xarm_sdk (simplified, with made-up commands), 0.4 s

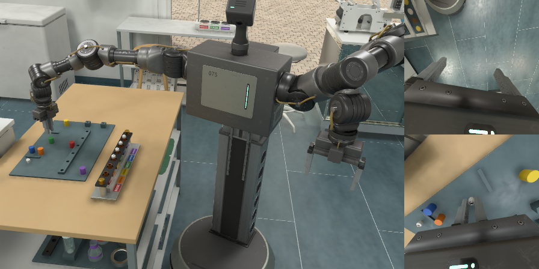R 281 -821 59, 0 -1 -100, -100 -5 0, 15. L 437 436 385, 0 0 -100, 0 100 0, 110. Base. Camera 1307 474 990, -77 -37 -52, -46 89 4
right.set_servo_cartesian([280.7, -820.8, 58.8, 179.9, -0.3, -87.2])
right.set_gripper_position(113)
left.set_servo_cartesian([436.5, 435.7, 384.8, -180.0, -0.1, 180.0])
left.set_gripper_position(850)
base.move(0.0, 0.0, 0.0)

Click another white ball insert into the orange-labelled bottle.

right.set_servo_cartesian([305.7, -708.3, 82.6, 180.0, -0.1, -87.1])
right.set_gripper_position(59)
left.set_servo_cartesian([435.9, 436.3, 384.8, -179.9, 0.0, 180.0])
base.move(0.0, -0.1, 0.0)
